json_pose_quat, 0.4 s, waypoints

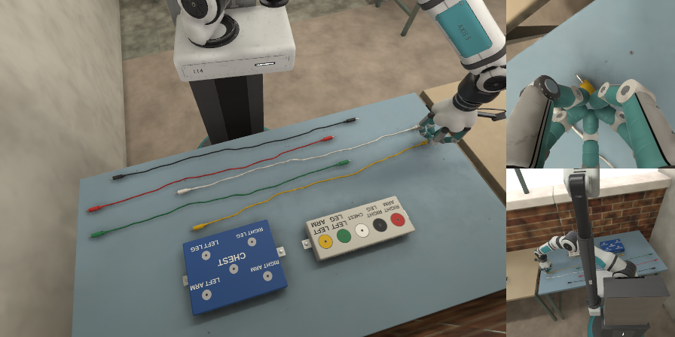R 340 623 860, -1 4 -100, 27 -96 -4, 11, tips 0 -16 142, 11 -4 140, 7 10 140, -7 10 140, -11 -4 140. Base. Camera 731 74 1522, -46 0 -89, 9 99 -5
{"arm": {"position": [0.340, 0.623, 0.860], "rotation": [0.021, -0.990, -0.138, 0.004], "gripper": 0.011, "thumb": [0.000, -0.016, 0.142], "index": [0.011, -0.004, 0.140], "middle": [0.007, 0.010, 0.140], "ring": [-0.007, 0.010, 0.140], "little": [-0.011, -0.004, 0.140]}, "base": [0.000, 0.000, 0.000]}

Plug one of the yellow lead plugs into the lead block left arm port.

{"arm": {"position": [0.340, 0.624, 0.850], "rotation": [0.023, -0.990, -0.138, 0.003], "gripper": 0.036, "thumb": [0.000, -0.026, 0.147], "index": [0.025, -0.008, 0.147], "middle": [0.015, 0.021, 0.147], "ring": [-0.015, 0.021, 0.147], "little": [-0.024, -0.008, 0.147]}}
